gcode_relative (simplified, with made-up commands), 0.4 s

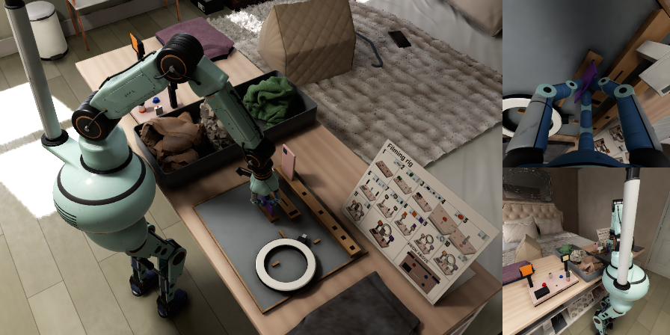R 218 -476 877, 13 -4 -99, 93 -34 13, 12, tips 0 -14 147, 12 7 147, -12 7 147. Base. Camera -570 -1036 2098, 53 42 -74, 62 -79 -1

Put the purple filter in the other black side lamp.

G91 G1 X0.0 Y0.0 Z0.0 A0.0 B0.0 C0.0 S0.0
M100 (thumb) 0.0 1.3 0.1
M100 (index) -5.2 -2.8 -0.1
M100 (middle) 4.7 -2.4 0.2
